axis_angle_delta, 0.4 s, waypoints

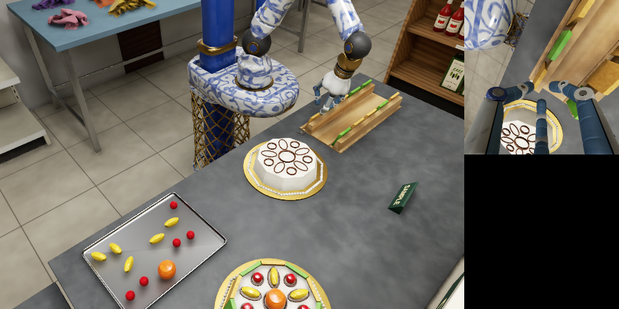R 413 -25 960, -26 0 -97, 97 1 -26, 29, tips 0 -23 147, 20 11 147, -20 11 147. Base. Camera 931 -932 1675, -53 49 -69, 68 74 1

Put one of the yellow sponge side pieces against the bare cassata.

position: -0.4 -0.1 -1.9; rotation: -0.48 -0.52 -0.71 0.7; gripper: 2.9; thumb: 0.0 0.1 0.0; index: -0.1 0.0 0.0; middle: 0.1 0.0 0.0
base: 0.0 0.0 0.0
